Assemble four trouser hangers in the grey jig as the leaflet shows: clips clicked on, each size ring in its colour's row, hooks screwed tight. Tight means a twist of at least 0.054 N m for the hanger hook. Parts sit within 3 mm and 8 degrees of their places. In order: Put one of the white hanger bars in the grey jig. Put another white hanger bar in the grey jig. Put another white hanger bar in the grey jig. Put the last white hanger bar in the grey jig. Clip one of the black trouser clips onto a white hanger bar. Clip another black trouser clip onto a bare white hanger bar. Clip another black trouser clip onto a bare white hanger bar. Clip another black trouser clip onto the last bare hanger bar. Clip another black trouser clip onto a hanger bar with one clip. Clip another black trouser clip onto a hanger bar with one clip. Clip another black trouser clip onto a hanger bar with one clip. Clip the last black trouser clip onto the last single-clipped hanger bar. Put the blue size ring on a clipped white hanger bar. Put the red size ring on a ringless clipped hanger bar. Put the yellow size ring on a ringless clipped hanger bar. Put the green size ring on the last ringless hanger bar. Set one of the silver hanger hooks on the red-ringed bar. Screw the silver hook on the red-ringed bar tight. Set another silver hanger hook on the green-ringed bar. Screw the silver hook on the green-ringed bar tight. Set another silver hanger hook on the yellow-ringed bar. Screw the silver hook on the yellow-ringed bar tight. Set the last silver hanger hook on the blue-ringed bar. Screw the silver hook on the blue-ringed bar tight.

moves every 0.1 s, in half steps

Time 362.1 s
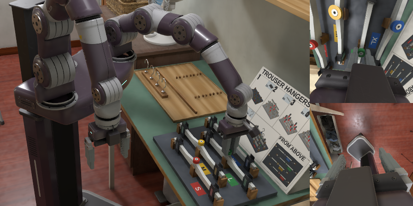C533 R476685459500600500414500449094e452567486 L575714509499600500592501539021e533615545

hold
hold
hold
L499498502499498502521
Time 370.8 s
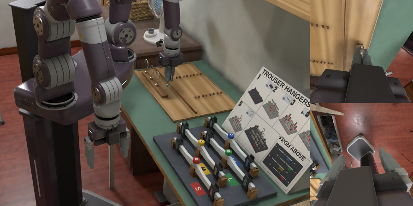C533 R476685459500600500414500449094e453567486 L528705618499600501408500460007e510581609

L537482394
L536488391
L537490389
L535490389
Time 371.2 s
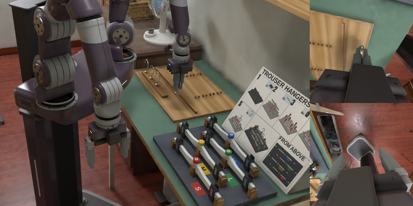C533 R476685459500600500414500449094e453567486 L536702596499600501408500460007e512579595

L532490390
L528490390
L524490388
L521490386
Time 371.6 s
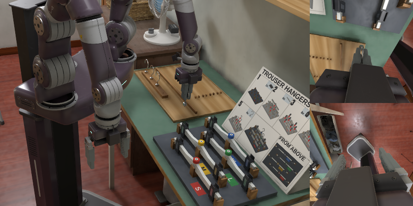C533 R476685459500600500414500449094e452567486 L542700573499600501408500460007e514579581

L518490387496502500500
L514490386
L512490387
L507488387
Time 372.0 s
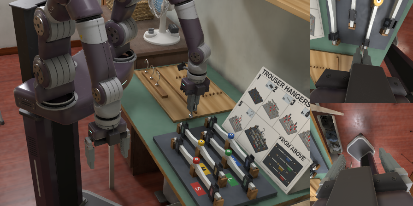C533 R476685459500600500414500449094e452567486 L545698552499600501408499461007e514582569

L503488387
L501490386
L499490385
L499490385
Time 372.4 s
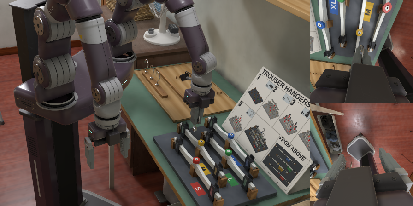C533 R476685459500600500414500449094e452567486 L546696525499600501408499461007e514586557

L498490387
L497494391
L497500400
L497510428
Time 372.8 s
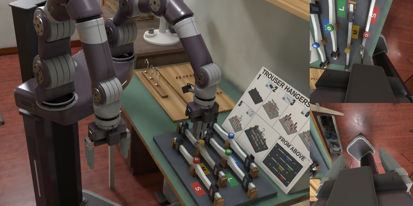C533 R476685459500600500414500449094e452567486 L546695505499600500408499461007e513593545

L498516460
L498512484
hold
L499500502
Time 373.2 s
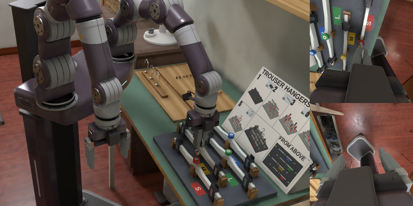C533 R476685459500600500414500449094e452567486 L545697496499600500408499461007e514597541

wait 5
L498498504
hold
hold
hold
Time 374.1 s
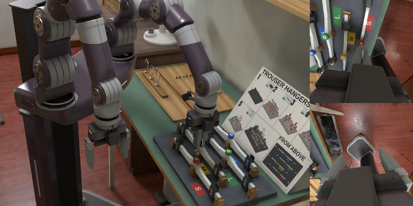C533 R476685459500600500414500449094e452567486 L545697497499600499408499461007e514597541

L499506502
L499514502501500498500
L498516504
L498514504
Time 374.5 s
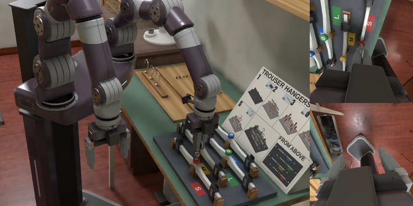C533 R476685459500600500414500449094e452567486 L545700497499600500408500461007e514598541

L498510504
L499508502
L499508502
L499508502
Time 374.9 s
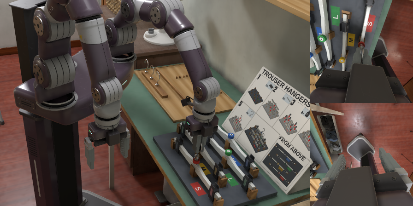C533 R476685459500600500414500449094e452567486 L545703497499600500408500461007e514600540

hold
hold
hold
L499500502500544500500
L499502502500586500500
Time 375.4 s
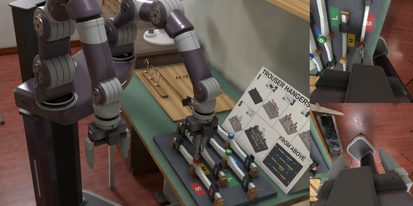C533 R476685459500600500414500449094e452567486 L545703497500600500404500472007e515600540

L499502502500602500500
L499502502500604500500
L499502502500604500500
L499502502500604500500
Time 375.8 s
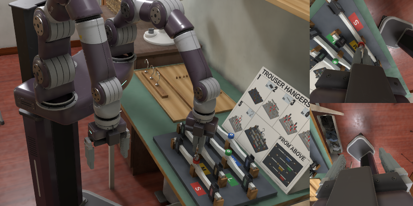C533 R476685459500600500414500449094e452567485 L545703497499600500411499546007e515600540

L499502502500604500500
L499502502500604500500
L499502502500604500500
L499502502498604499500
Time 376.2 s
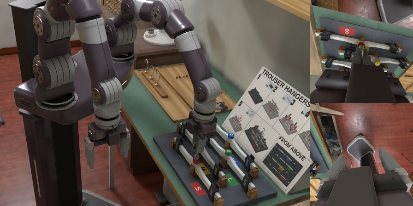C533 R476685459500600500414500449094e453567485 L545703497499600500468500595007e515600540

L499502502498604499500
L499502502500606500500
L499502502501606498500
L499502502500598500540
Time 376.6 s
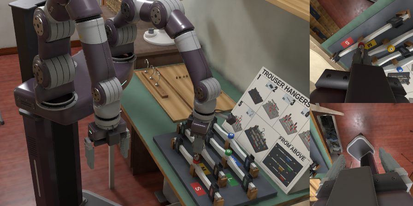C533 R476685459500600500414500449094e452567485 L545703497499600500535501594007e515600540

L499500502500562500540
L499498502498522499531
hold
L498498504500492500500
